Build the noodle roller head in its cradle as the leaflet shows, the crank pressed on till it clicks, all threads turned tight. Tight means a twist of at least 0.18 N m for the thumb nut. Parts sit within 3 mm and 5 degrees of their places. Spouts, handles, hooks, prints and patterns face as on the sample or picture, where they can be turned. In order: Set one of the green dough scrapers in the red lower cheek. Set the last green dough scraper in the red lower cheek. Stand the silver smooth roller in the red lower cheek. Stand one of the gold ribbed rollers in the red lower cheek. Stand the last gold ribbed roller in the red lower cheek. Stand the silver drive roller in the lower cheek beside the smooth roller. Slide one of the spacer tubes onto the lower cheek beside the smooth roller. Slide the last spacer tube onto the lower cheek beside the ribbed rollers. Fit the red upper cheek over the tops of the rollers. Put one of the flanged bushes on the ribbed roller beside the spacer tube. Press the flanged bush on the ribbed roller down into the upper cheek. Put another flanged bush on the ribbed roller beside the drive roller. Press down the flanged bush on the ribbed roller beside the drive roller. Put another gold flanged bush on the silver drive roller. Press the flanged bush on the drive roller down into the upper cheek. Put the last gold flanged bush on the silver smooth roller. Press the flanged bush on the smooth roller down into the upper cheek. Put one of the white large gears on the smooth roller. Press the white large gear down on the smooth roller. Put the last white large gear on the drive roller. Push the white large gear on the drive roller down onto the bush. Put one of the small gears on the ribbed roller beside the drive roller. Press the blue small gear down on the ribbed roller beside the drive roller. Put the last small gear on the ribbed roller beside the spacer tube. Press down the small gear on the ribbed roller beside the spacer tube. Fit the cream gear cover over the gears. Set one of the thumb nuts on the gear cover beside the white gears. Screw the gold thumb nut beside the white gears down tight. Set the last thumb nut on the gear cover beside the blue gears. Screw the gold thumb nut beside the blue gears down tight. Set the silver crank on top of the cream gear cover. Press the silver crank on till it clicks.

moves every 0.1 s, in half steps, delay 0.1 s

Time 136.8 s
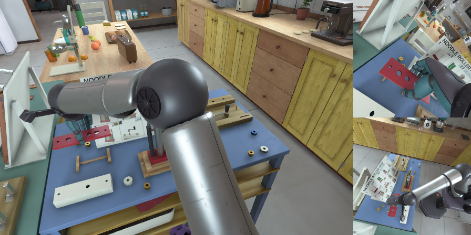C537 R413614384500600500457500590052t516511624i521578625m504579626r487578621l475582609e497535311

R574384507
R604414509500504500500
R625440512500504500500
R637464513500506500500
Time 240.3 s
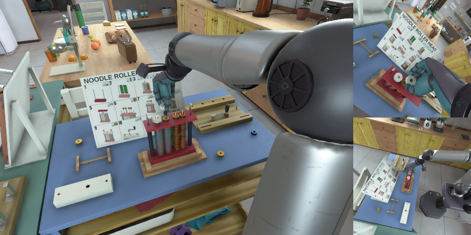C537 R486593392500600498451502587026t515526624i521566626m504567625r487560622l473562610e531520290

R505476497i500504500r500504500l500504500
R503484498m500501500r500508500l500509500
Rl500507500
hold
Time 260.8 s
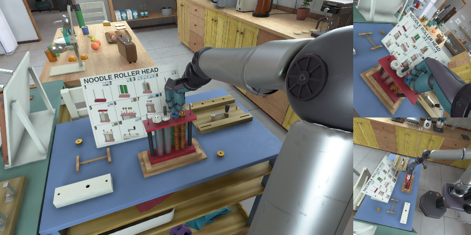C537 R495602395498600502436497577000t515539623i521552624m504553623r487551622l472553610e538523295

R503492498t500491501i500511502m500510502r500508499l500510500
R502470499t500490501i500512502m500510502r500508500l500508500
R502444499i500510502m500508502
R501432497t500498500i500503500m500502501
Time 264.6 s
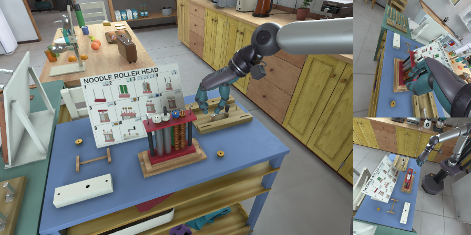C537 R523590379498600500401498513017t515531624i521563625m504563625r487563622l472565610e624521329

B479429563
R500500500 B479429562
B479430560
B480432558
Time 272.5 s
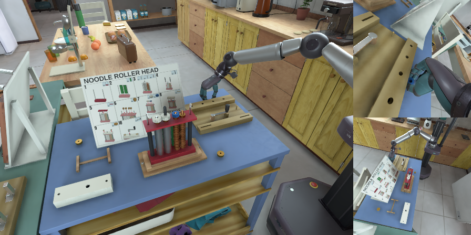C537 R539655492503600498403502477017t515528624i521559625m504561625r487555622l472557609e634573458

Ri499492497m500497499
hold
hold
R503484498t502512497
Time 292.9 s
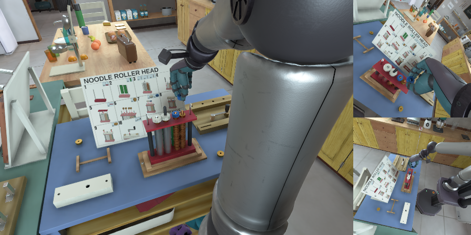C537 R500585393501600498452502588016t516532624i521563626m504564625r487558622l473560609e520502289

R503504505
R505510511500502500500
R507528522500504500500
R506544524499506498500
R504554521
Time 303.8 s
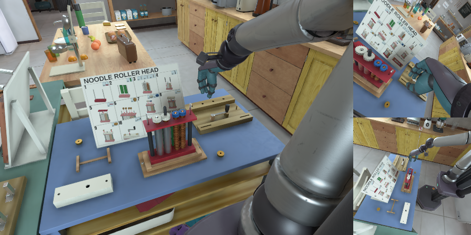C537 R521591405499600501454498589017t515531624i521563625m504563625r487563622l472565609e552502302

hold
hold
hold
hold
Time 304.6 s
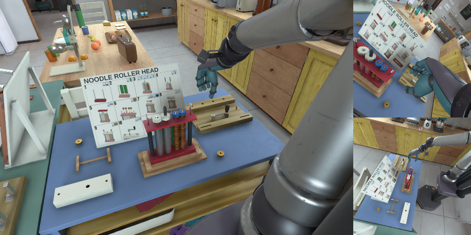C537 R522589405499600501451498587048t515516625i521579626m504579626r487578622l472582610e552502302

R471458485501458502500
R461466480501454502500l501502499
R446480473500452500500
R437494469500450500500
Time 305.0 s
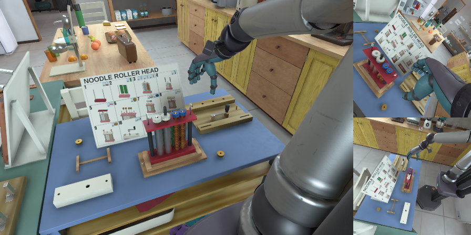C537 R517582402499600502432498573073t515503625i521591625m504590626r487591622l473591608e552502302

R428506466500450500500l499502499
R421516463501450502500
R419522460501452502500
R416524459499452503500
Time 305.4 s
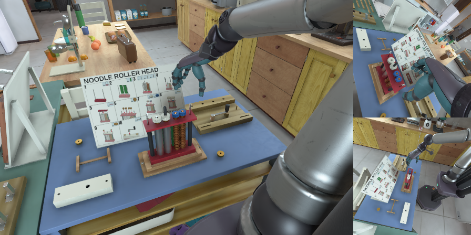C537 R504584397498600501414498550073t515503624i521591625m504590626r487591622l473590609e559503306

R416524459500452500500
R416524459500452500500
R416524459501452502500
R416522459499452503500
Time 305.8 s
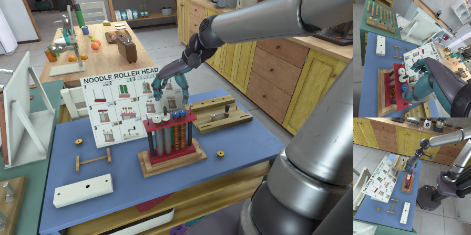C537 R490588390498600501403498525073t515503624i521591625m504590626r487591622l473589609e565506316

R417522461499450503500
R417522461501452502500
R416524459500452500500
R415524458501452502500
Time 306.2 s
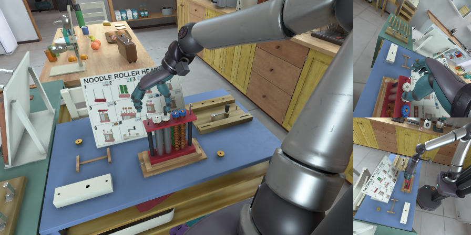C537 R476592383497600500400497496073t515503624i521591625m504590626r487591622l473589609e567511330

R416524459500452500500
R416524459499450503500
R416522459499452503500
R416524459501452502500
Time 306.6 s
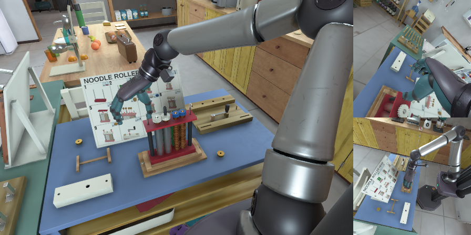C537 R462596377497600499405497469073t515503624i521591625m504590626r487591622l473589609e561517344

R416522459500452500500
R416524459500452500500
R416524459498450501500
R416524459499450503500
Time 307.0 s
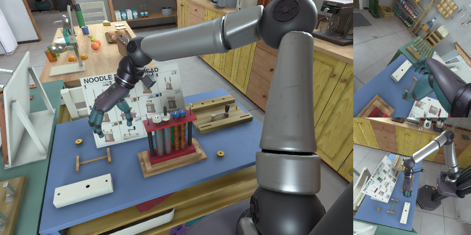C537 R448600370497600498418497443073t515503624i521591625m504590626r487591622l473589609e551525357

R416524459501452502500
R417524461501452502500
R420524462500452500500
R425528463500452500500
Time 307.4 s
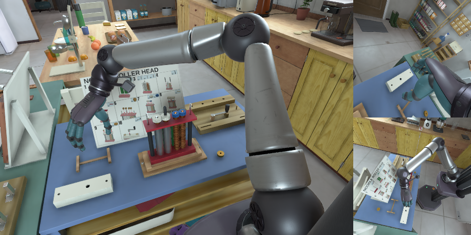C537 R433604363498600497437496423073t515503624i521591625m504590626r487591622l473589609e535534365

R433536467500452500500
R441544469498452501500
R453554476498452501500
R461560480499452503500
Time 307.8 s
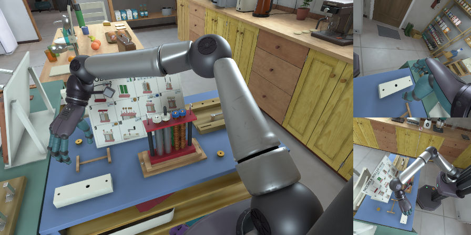C537 R422611358499600496461496408073t515503624i521591625m504590626r487591622l473589609e517545369

R470568484501452502500
R478576488501452502500
R487582492500452500500
R494588494500450500500
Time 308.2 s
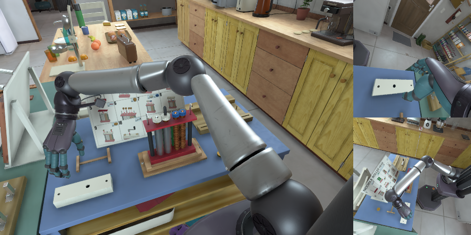C537 R417623355499600495488495401073t515503624i521591625m504590626r487591622l473589609e503557368

R498590497500452500500
R501590497500454500500
R503580498500460500500
R503566498500466500500
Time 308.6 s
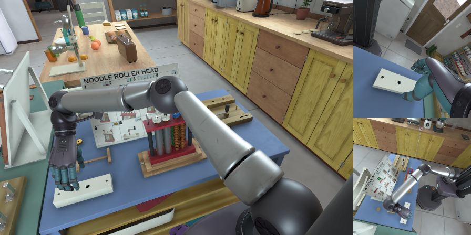C537 R416638355501600495515495401073t515503624i521591625m504590626r487591622l473589609e493569365

R503548498500474500500
R502534499500482500500
R502520499500488500500
hold
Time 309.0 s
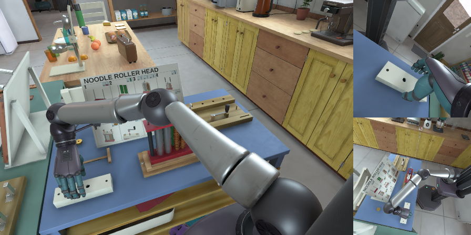C537 R416646355502600495530494405073t515503624i521591625m504590626r487591622l473589609e487576362

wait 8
R503496498
hold
hold
hold
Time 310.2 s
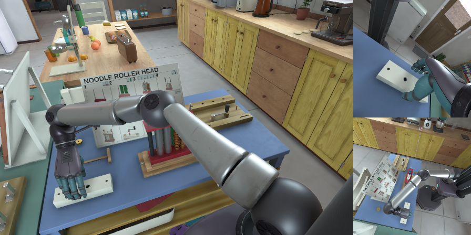C537 R416647355502600495532494405073t515503624i521591625m504591626r487591622l473589609e486577362

R501512497t500505500i500494500m500495500r500496500l499496500
R501524497l499496500
R501532497i500495500m500495499r500496500l499498500
R502530499t500504500i500495500m500495499r500496500l499502499
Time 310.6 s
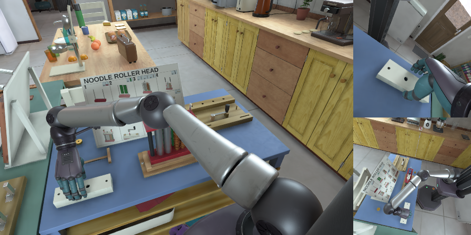C537 R416649355502600495532494405065t515507625i521586625m504586626r487588622l473583611e485578361

Rt500504500i500495500m500495500r500496500l499504498
R504510499t500504500i500495500m500495500r500495500l499504498
Rt500504500i500495500m500495500r500495500l499508498
Rt500499500i500495500m499500500r500495500
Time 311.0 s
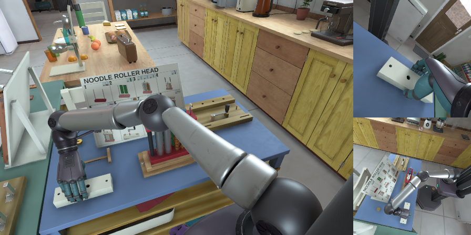C537 R416652355502600495532494405056t515510624i521581625m504581625r487582622l473583611e485580361

Rt500507500i500497500m500499500r500494500
Rt501516499i500495500m500497500
Rt501523497i500492499m500495499r501497499
Ri500491499
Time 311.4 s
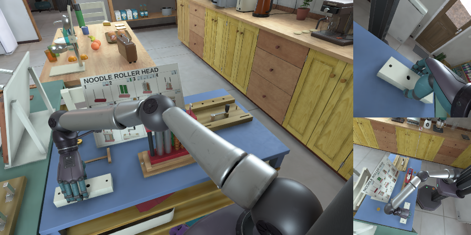C537 R416652355502600495532494405054t515511625i521579626m504580625r487579622l472590609e485580361

Rt501522497i500488499m500493499
Rt500521497
Ri500490499l500505498
R502498499
hold
hold
hold
Ri500492499
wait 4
R503486498501506502500
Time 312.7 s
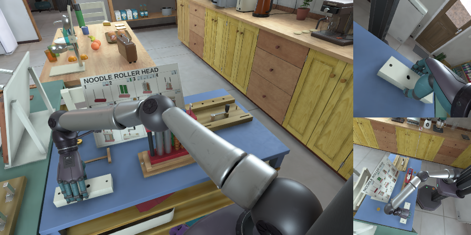C537 R416652355502600495532494405053t516512625i521580626m504580625r488580622l473594608e485580361

R503472498501512502500e514488515
R503452498500522500500
R502436499500532500500
R502424499500542500500
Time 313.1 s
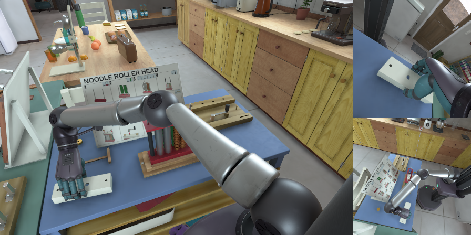C537 R416648355501600495524495403053t516512625i521580626m504580625r488580622l473594608e487578363

R503418498500546500500
R504418499498548501500
R504416499498548501500
R503418498498550501500
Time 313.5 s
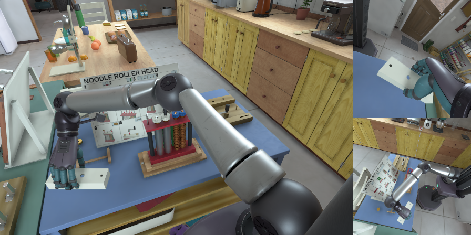C537 R416635355500600495498495400053t516512625i521580626m504580625r488580622l473594608e496568368

R503418498500550500500
R506418498500550500500
R508420502500548500500
R512424504500548500500
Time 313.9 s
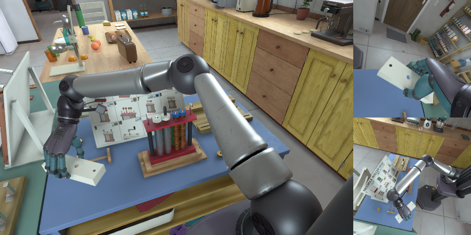C537 R416622355498600495470495405053t516512625i521580626m504580625r488580622l473594608e506557369

R516428506500548500500
R522432507500548500500
R528436510498548501500
R535442513498550501500
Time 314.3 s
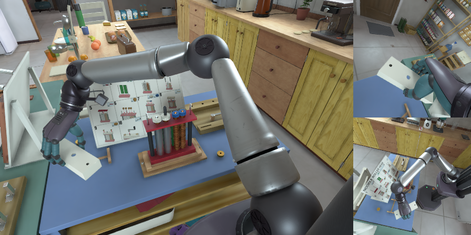C537 R418610356497600496445495417053t516512625i521580626m504580625r488580622l473594608e516545368

R540448517500550500500e576438477
R546452520500548500500e574438471
R551456524500548500500e575440465
R558462527500548500500
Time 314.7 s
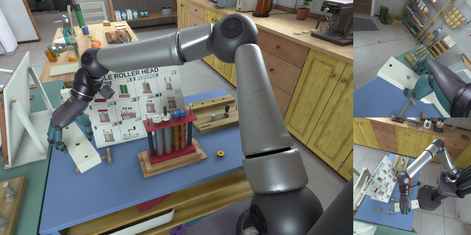C537 R424602359496600496423495436053t516512625i521580626m504580625r488580622l473594608e528534364

R565468529500548500500
R569470532500548500500
R570472533500548500500
R570472533500548500500
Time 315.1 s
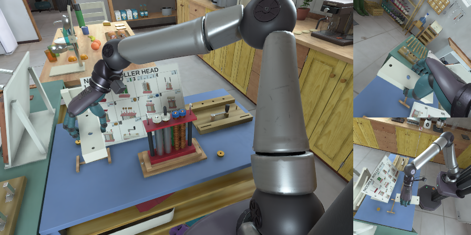C537 R435596365495600498409494460053t516512625i521580626m504580625r488580622l473594608e541524356

R570472531500548500500
R571472532500550500500
R571472532500550500500
R570472533502548499500
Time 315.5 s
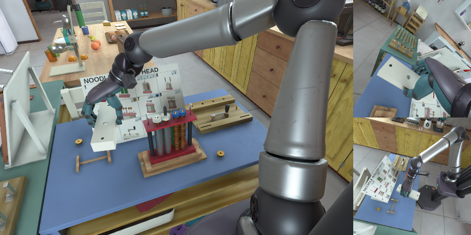C537 R446592370494600499401494487053t516512625i521580626m504580625r488580622l473594608e551515344

R569472532502548499500
R569472532500548500500
R570474533500548500500
R570474533500548500500
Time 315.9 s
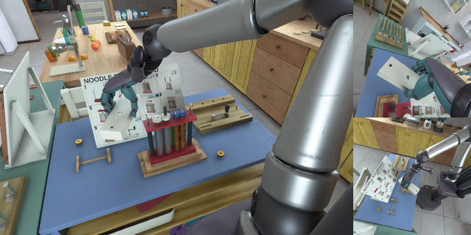C537 R457588376494600501401494515053t516512625i521580626m504580625r488580622l473594608e555508329

R570472533500548500500
R570472531500548500500
R570472533500550500500
R569474532499550498500
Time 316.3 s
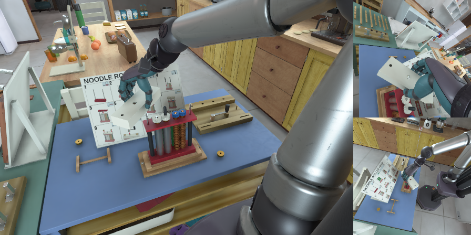C537 R468583382494600502409494542053t516512625i521580626m504580625r488580622l473594608e553503313

R567474533499550498500
R565480529500548500500
R562486529502548499500
R557494525502548499500
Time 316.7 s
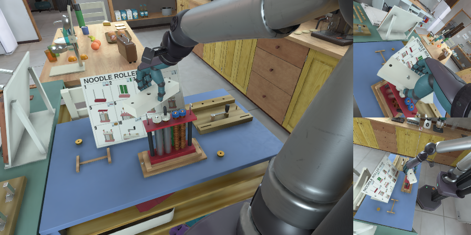C537 R479580388495600503425494566053t516512625i521580626m504580625r488580622l473594608e545502298

R550502522500548500500
R544514519500548500500
R534526516500546500500
R524532511500542500500
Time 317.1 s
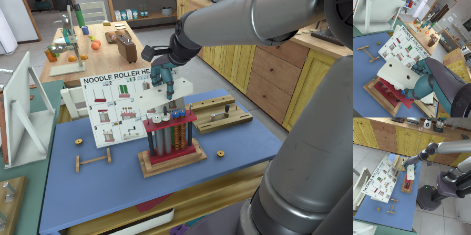C537 R487581392497600504446494584053t516512625i521580626m504580625r488580622l473594608e538502291

R515534505500534500500e473504496
R508530502500526500500e477504498
R504524499502518499500e484502501
Re488502500
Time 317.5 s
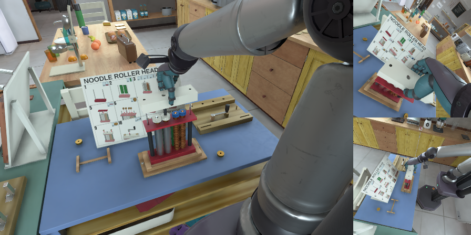C537 R489586393498600505463495593053t516512625i521580626m504580625r488580622l473594608e533503290

hold
R503500501500502500500
hold
hold
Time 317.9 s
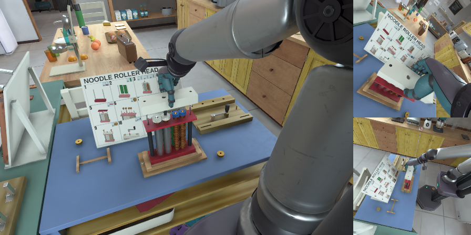C537 R489588393498600505466494594053t516512625i521580626m504580625r488580622l473594608e532503290

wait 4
R502500499
R502504499499498503500
R503510501
R504512502
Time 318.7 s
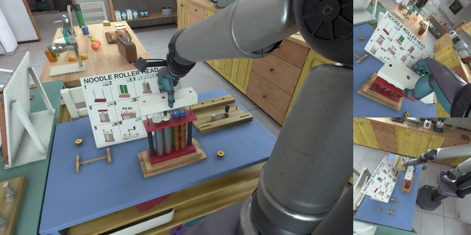C537 R489588393498600505466494594053t516512625i521580626m504580625r488580622l473594608e532503290

R504512502501498502500
R503512501501496502500
R504512499
R503512501
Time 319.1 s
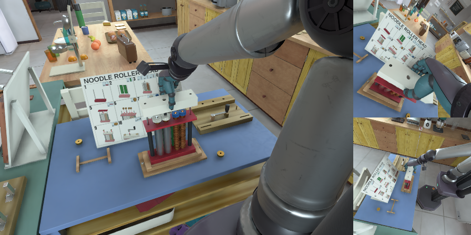C537 R489591394497600505465494593053t516512625i521580626m504580625r488580622l473594608e534503292

R503510501
R503510501
R502512499
R502512499
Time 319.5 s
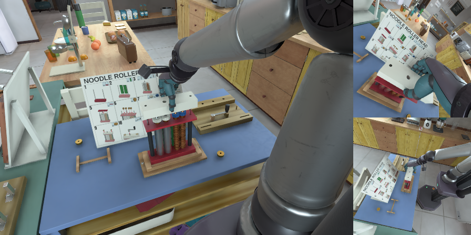C537 R489593394496600505464494593053t516512625i521580626m504580625r488580622l473594608e534503294

R502512499
R503512498
R504512499
R502512499
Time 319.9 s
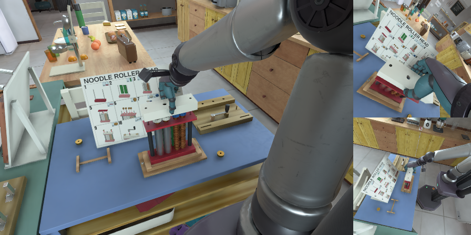C537 R489595394496600505464494593053t516512625i521580626m504580625r488580622l473594608e533503294

R503512501
R502512499
R502512499
R502512499
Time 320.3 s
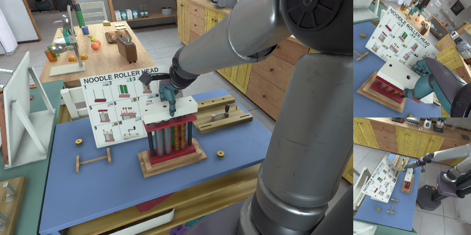C537 R489597394496600505464494593053t516512625i521580626m504580625r488580622l473594608e531503295

R504512499
R503512498
R503512498
R502512499
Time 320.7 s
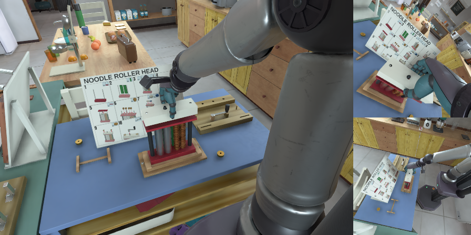C537 R489600394496600505464494593053t516512625i521580626m504580625r488580622l473594608e530503296

R503512501
R503512501
R502512499
R502512499
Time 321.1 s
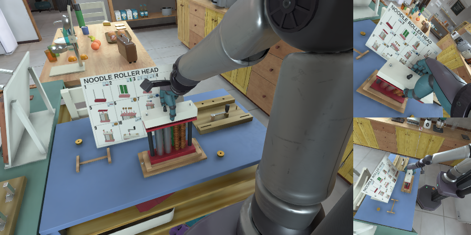C537 R489602394496600505464494593053t516512625i521580626m504580625r488580622l473594608e529503297

R502510499
hold
hold
hold
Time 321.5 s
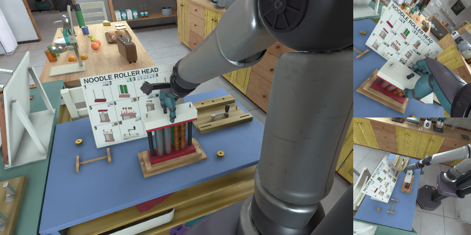C537 R489604394496600505464494593053t516512625i521580626m504580625r488580622l473594608e528503298

hold
Rt500511499i500496500m500497500r500498500l500501500
R503494498t500501500i500499500m500499500r500499500l500501500
R503480498t500498500i500502500m500502500r500502500l500502499
R504464499t500496500i500504500m500504500r500504500l500503499
R503458501t500497500i500505500m500505500r500505500l500503499
R502460499m500504500r500505500l500499500
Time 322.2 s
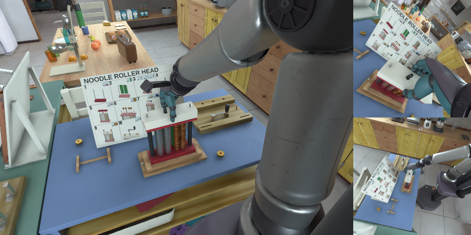C537 R489601394496600505464494593058t516509625i521582626m504582626r488582622l473595607e529503297

R502474499r500503500l500495502
Rt499500500l500494502
Rl499497501
hold
